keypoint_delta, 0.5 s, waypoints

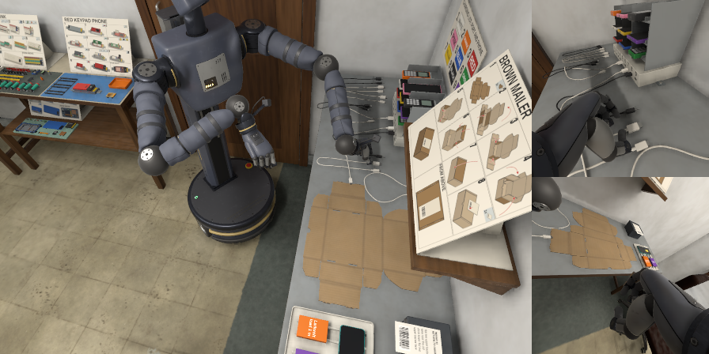R -57 836 746, 0 100 0, 60 0 -80, 12, tips 17 28 106, 17 66 108, 6 44 74, -10 40 66, -22 39 60. L 365 990 890, 50 86 -12, -23 0 -97, 12, tips 17 -28 106, 17 -67 108, 7 -43 74, -10 -40 66, -22 -39 59. Base. Camera 1804, -5 77 63, 100 6 0

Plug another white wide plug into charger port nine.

R500500500497500504503500497t500499500i500500500m500500499r500500500l501500499 L518540503499495478498503487t499500500i500500500m500500499r500500500l500500500 B500500500
